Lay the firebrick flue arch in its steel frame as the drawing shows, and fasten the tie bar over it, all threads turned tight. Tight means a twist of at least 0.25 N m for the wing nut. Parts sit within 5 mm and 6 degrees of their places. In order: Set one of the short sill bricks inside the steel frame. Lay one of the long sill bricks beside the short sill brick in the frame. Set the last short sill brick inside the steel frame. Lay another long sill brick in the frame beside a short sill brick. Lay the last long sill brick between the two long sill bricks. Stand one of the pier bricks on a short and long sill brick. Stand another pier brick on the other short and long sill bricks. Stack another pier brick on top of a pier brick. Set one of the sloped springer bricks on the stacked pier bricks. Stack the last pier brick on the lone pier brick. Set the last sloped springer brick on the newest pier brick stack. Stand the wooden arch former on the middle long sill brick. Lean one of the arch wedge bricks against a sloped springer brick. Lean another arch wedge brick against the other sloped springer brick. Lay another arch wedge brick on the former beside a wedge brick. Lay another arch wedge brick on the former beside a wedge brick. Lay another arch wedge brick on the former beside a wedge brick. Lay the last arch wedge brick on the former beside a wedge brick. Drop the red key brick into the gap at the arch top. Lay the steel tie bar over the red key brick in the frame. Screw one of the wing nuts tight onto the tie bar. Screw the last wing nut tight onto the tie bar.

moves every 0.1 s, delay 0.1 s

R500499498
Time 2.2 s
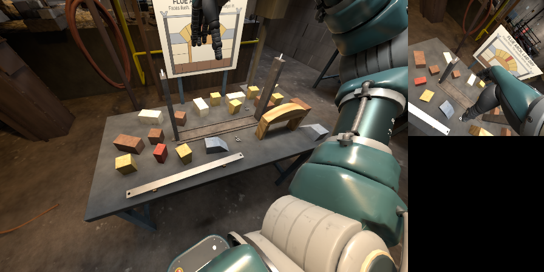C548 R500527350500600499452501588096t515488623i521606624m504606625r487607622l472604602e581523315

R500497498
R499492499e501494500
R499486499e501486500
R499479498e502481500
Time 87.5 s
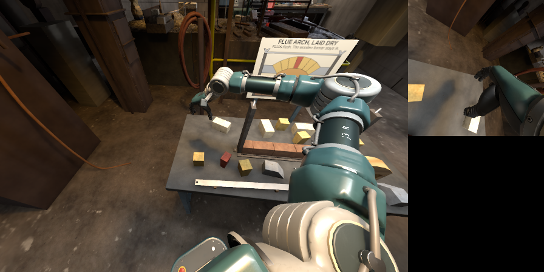C548 R498607379513599508416506554081t515499624i524595625m507595626r490540566l479539560e583546321

hold
R505503505501505500500
R511507512501511499500
R517513518502517499500
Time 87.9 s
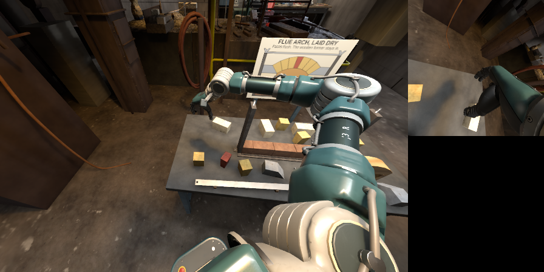C548 R499608381513599508419506558081t515499624i524595625m507595626r490540566l479539560e583546321

R520517523503522498500
R523521527503527497500
R524524529503531497500
R525526529504534496500e481505512
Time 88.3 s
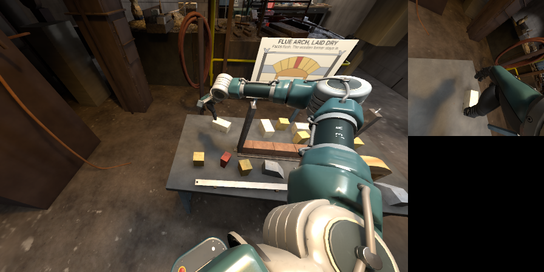C548 R509616392519598506444506583081t515499624i524595625m507595626r490540566l479539560e581548322

R525525529504534496500e476504514
R524525528503534495500
R524527527502534495500
R524528526502534495500
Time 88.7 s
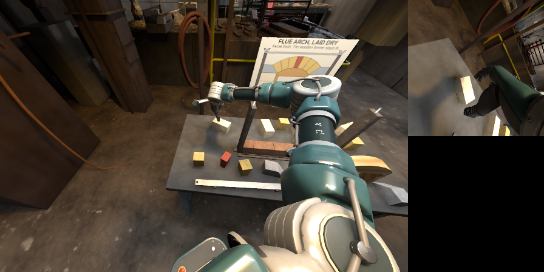C548 R520627404527596498491504600081t515499624i524595625m507595626r490540566l479539560e571550328

R524529525501533495500
R522530520501531495500
R519530514500527496500
R512527508500521497500
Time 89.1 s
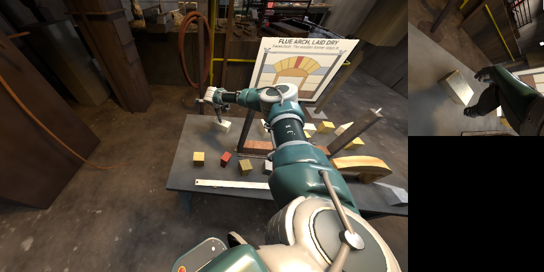C548 R530640414530594486537502593081t515499624i524595625m507595626r490540566l479539560e555558333

R507521503500516497500
R502512499500509498500
hold
hold
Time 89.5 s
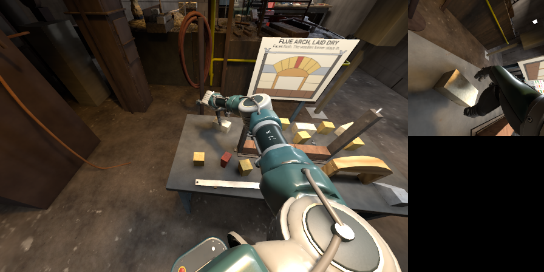C548 R533648415530593480555501584081t515499624i524595625m507595626r490540566l479539560e542568335

hold
R500499498
hold
R500504498t500505500i500495500m500495500
R500512498
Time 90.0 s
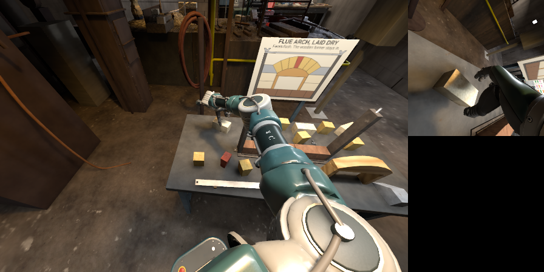C548 R533648415530593480555501584081t515499624i524595625m507595626r490540566l479539560e541568335

R500517497501499500500t500505500i500495500m500495500
R500518497t500505500i500495500m500495500
R500515497t500505500i500495500m500495500
R500511498t500505500i500495500m500495500
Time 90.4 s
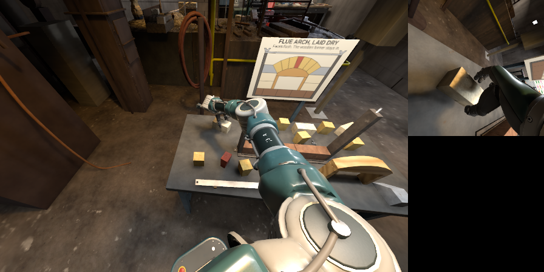C548 R533654415530593481554500584069t515504624i524589625m506589626r490540566l479539560e539572334

R500507498t500505500i500495500m500495500
R500504498t500505500i500495500m500495500
Rt500505500i500495500m500495500
R500500498t500504500i500495500m500495500
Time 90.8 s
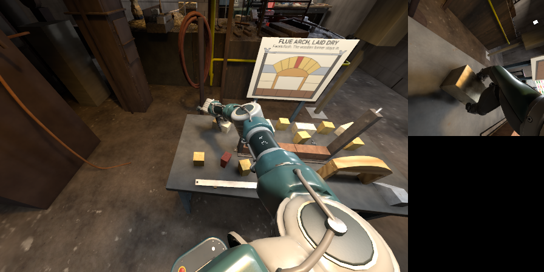C548 R533658415530593481554500584056t515511624i524582625m506582626r490540566l479539560e537575333

Rt500506500i500497500m500496499l500500499
Rt501522497i499490499m500490497r500500498l500500498
Rt503537491i499483497m499483495r500500497l501500497
Rt503540489i498481497m499481495r500500497
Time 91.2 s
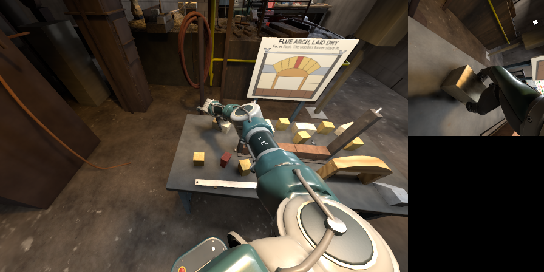C548 R533659415530594481554500584052t515513624i524580625m506580625r490540565l479539559e536576333

Rt504541488i498479496m499479494r500500497l501501497
Rr500500497
R500499498i499478496r500500497l500500498
R500494497r500500497l500500498e498495502
R501485496
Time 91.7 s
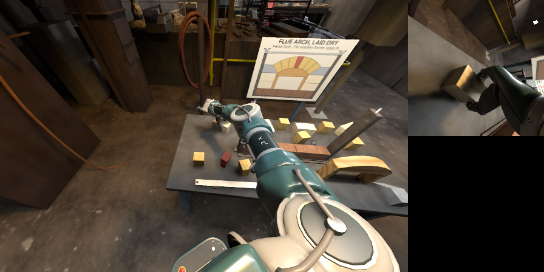C548 R533659415530593481554500584050t515514624i524580625m506580625r490540561l479539555e536576333

R502472495r500501497l500501498
R504460492
R506449488
R508442484r500501499l500501499
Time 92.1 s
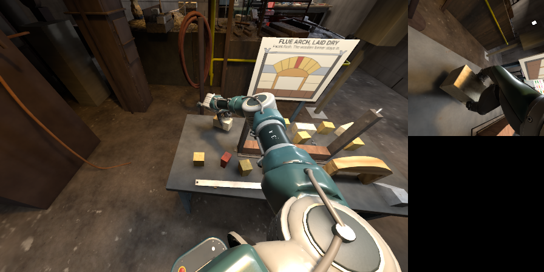C548 R535644412530593481554500584050t516514625i524579626m506579625r490540558l479540552e549563334

R509438482e535464495
R509438480e532467492
R508442481t502541487r500501499l500501499e526473492
R507449482
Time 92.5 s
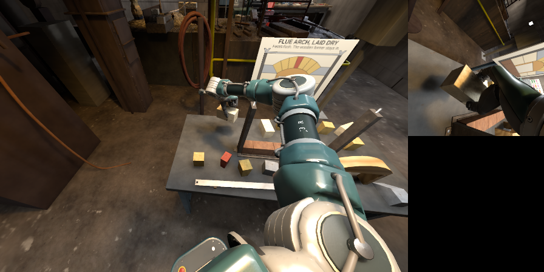C548 R539619405530593481554499584050t516514625i524579626m506579625r490541557l478541551e564549331

R506459485
R505469487r499502499
R504480491
hold
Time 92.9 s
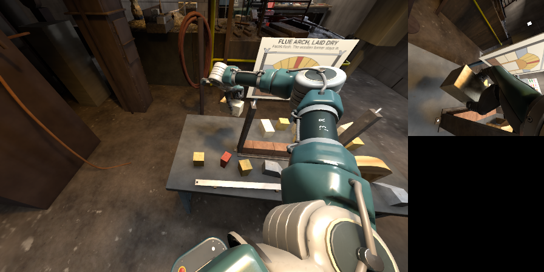C548 R541607400530593481554500584050t515514624i524579626m506579625r490543556l478542551e570544327

R500496498
hold
hold
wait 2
R499497499
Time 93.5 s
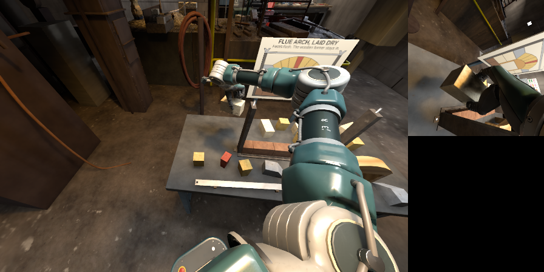C548 R541606400530593481554500584050t515514624i524579626m506579625r490543556l478542551e571544327

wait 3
B500498499
B499494497
B498488494
B497481490
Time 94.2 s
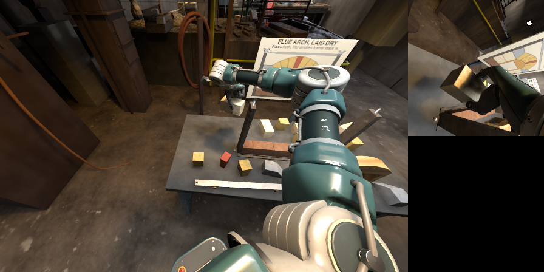C548 R541606400530593481554500584050t515514624i524579626m506579625r490543556l478542551e571544327

B496475486
B495470483
B494465481
B494461479
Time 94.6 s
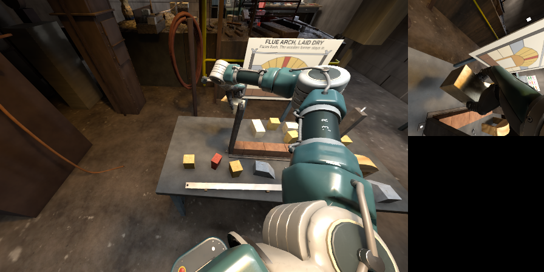C548 R542606400530593481554500584050t515514624i524579626m506579625r490543556l478542551e571544327

B493458477
B493455475
B492453474
B492452473
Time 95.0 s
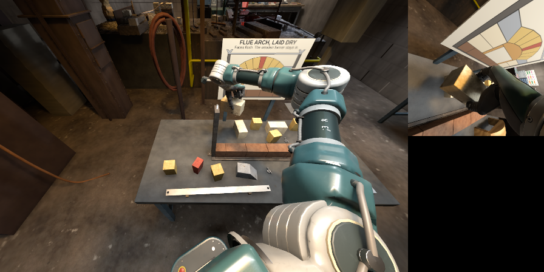C548 R542606400530593481554500584050t515514624i524579626m506579625r490543556l478542551e574544327

B491451473
B492452474
B492453475
B493456475
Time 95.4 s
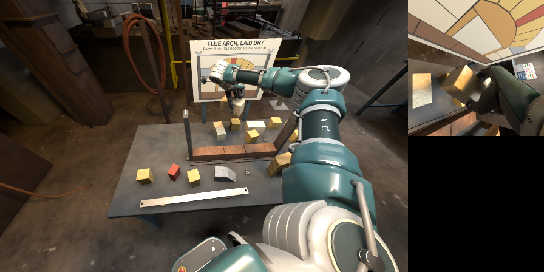C548 R541606399530593481554500584050t515514624i524579626m506579625r490543556l478542551e570544327

B493458477
B494462479
B494467482
B495472484
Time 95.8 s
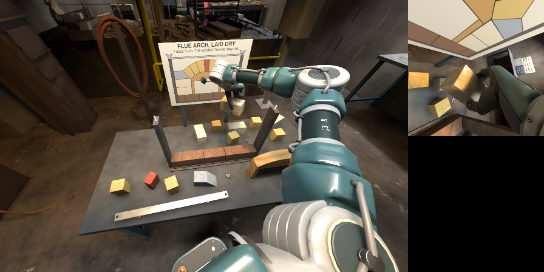C548 R541606399530593481554500584050t515514624i524579626m506579625r490543556l478542551e572544327

B496477487
R499497498 B498483490
B499489494
Rm500480495
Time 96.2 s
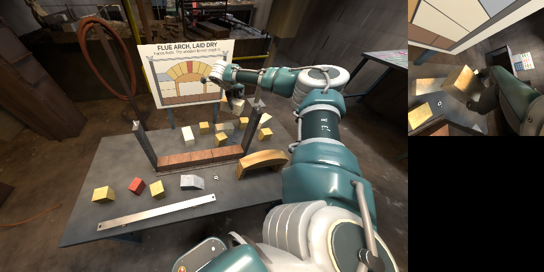C548 R541606399530593481554500584050t515514624i524579626m506579625r490543556l478542551e570544327

hold
hold
hold
hold
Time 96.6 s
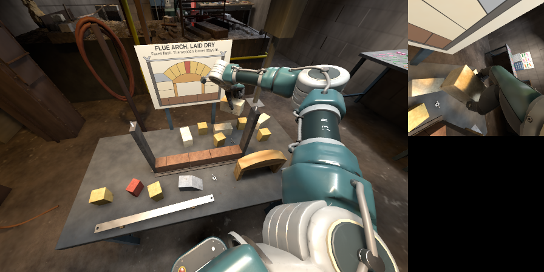C548 R541606399530593481554500584050t515514624i524579626m507580625r490543556l478542551e570544327

hold
hold
hold
R492498493500498500500
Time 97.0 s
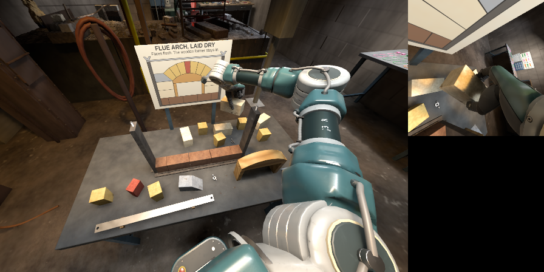C548 R541606400530593481554500584050t515514624i524579626m507580625r490543556l478542551e570544327

R484499487500496500500
R474501479500493500500
R467504474500491500500
R460508468500488500500e496501502
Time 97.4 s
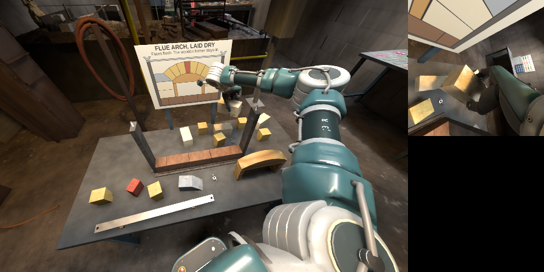C548 R534607394532593483547500588050t515514624i524580626m507580625r490543556l478542551e570544327

R455511464500485500500t504540487i497478495e493499503
R453513461500483500500e489502505
R452513461500482501500e486502506
R452512461500481501500
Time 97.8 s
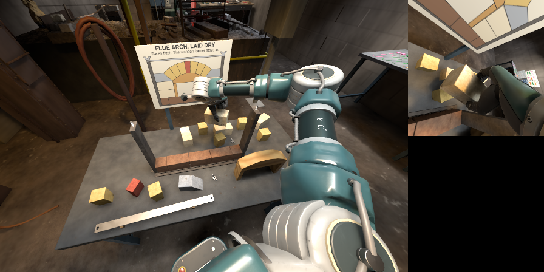C548 R517612381535593490529500596050t516514624i523580626m507580625r490543556l478542551e568544329

R453511461500481500500
R453511461500482500500
R452510461500483501500e472503508
R452511462499484501500e466502508
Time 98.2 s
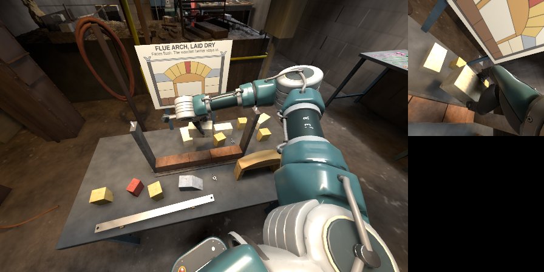C548 R497618366536593500502500600050t516514624i523580626m507580625r490543556l478542551e559546332

R451511464499486500500e460505508
R451514467500491500500e453510507
R451517471e448515504
R456519478500499501500e453516501
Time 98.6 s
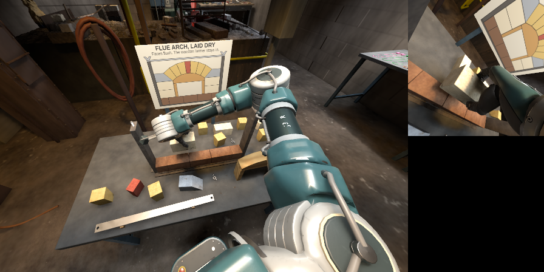C548 R477624352536593506482500598050t516514624i523580626m507580625r490543556l478542551e541548336

R464519483e460514499
R475517489
R485515493
R493507497
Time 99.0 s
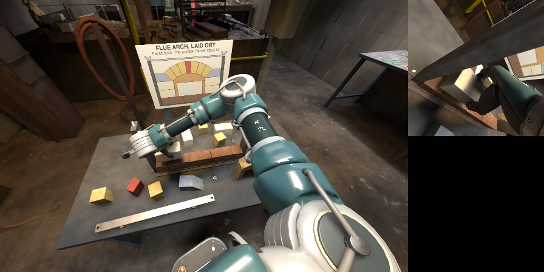C548 R461632344535593507481500598050t516514624i523580626m507580625r490543556l478542551e524554336

hold
R499498498
hold
hold
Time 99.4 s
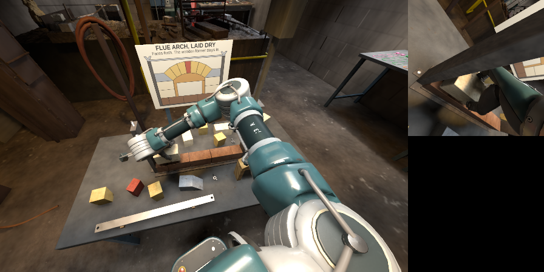C548 R460634344535593507481500598050t516514624i523580626m507580625r490543556l478542551e522556336

Rt502540488
R499500499
R497502499499500501500
R496503499499499502500
R496504499499499503500
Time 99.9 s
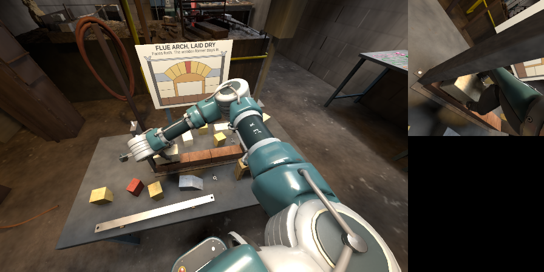C548 R459635344534594506481500598050t516514624i523580625m507580625r490543556l478542551e522557336

R497505499
R496506498499500502500
R496505498
R497504498
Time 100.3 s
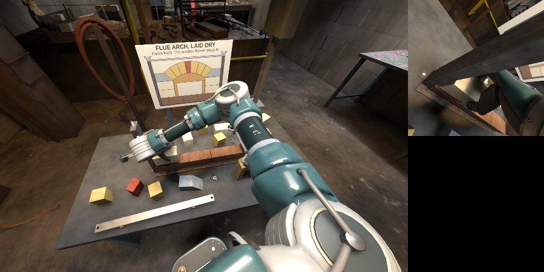C548 R457638344532595505480501598050t516514624i523580625m507580625r490543556l478542551e522559335

R498503498
R499503498
R499502499
hold
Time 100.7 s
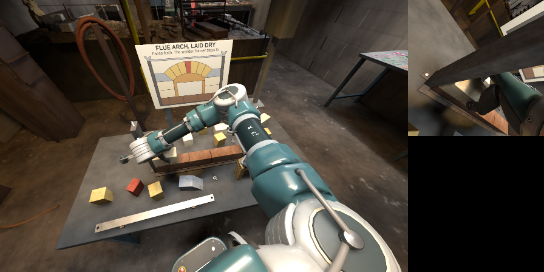C548 R457640344531595505481501598050t516514624i523579625m507579625r490543556l478542551e521560335

hold
R500500499t500521496i499489498m500490498
Rt501500500i501500500m500499500
Rt500499500i500501500m500501500
Rt500499500i500502500m500502500
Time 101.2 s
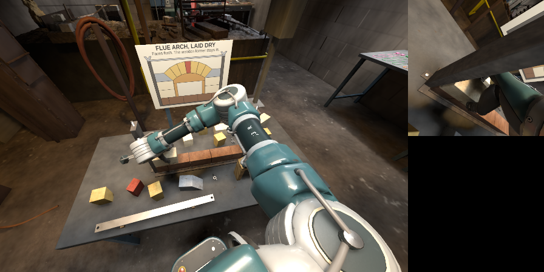C548 R456641344531595505481501598054t516511624i524581625m507580626r490543556l478542551e521560335

R500499498t500499500i499502500m500502500
Rt500499500i500503500m500503500
R500498499t500493500i500508500m500507500r500498504l501498502
R500496499501499500500t500489500i501513500m500512500l500499503
R500487499501496500500t500489500i500512500m500512500r500498507l501498506
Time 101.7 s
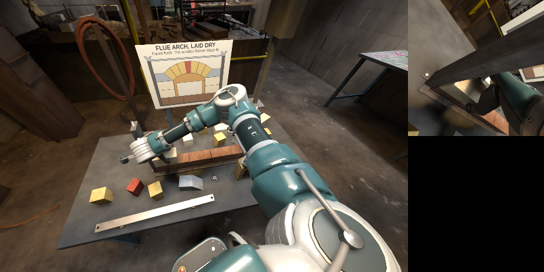C548 R457640344531595505480501598065t515507624i523587626m507586626r490542558l478541552e522560335

R501476500500491500500i500506500m500507500r500500504l500499504e513481503
R505465504499484501500t500498500i500501500m500502500r500500504e526474504
R510460510499477502500i500499500l500500502e543470503
R516467522499470502500r500500502
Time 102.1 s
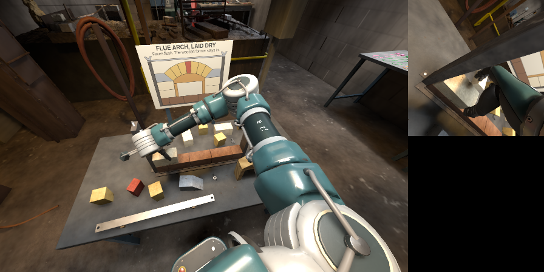C548 R458630345529595510463501593082t515498624i523596626m507595626r490541563l478540557e528554336

R520480532499465502500r500500502
R519494539498463502500l501500501
R516502541497463502500r500499501
R511507536498468502500e529495492
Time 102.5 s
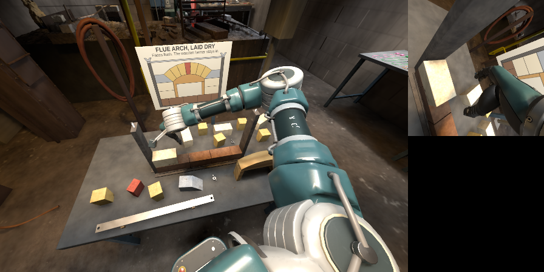C548 R465624362517597518418503557081t515499624i523595626m507595626r490541566l479540559e556547334

R508510530499474502500l500499501e511493496
R507511526499478501500e504495498
R507512525499480501500
R507515523499481501500
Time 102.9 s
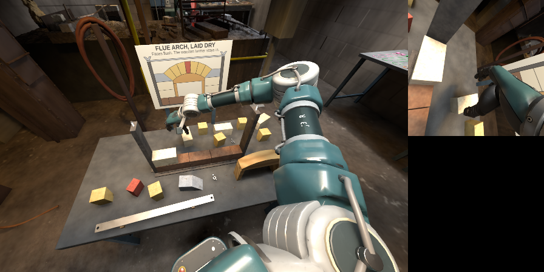C548 R469627373509598520404503529081t515499624i523595626m507595626r490540566l478539559e559544332

R507516522499481500500e501532502
R507517521499481500500e500542501
R508523523499479500500e493549500
R508529526499476500500e477549502
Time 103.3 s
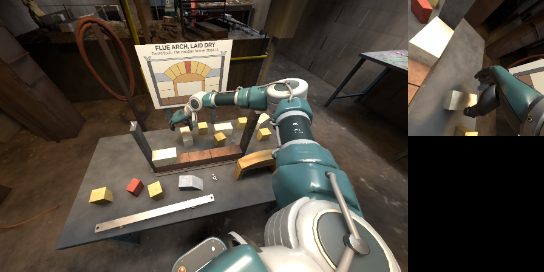C548 R471634383503598519400503501081t515499624i523595626m507595626r490540566l478539560e558554333

R507531522498477500500
R503528515498481501500
R501518507500488501500
R501507502
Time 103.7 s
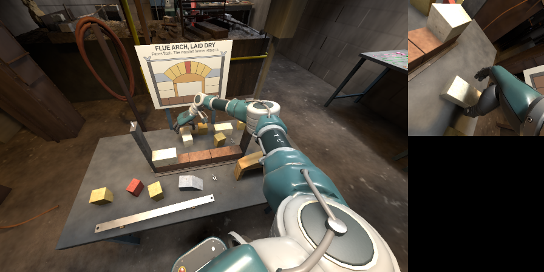C548 R473647391496599514404500471081t515499624i523595626m507595626r490540566l478539560e547572333

hold
hold
R499501498
R499508498500500499500t500505500i500496500m500496500
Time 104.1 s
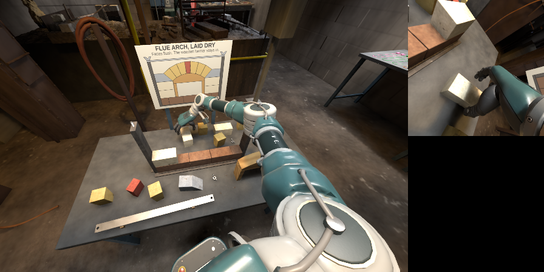C548 R473648391495599515405500469081t515499624i523595626m507595626r490540566l478539560e545574333

R499515498
R499519498t500505500i500496500m500496500
R499518498t499505500i500496500m500495500
R499513498t499505500i500496500m500495500
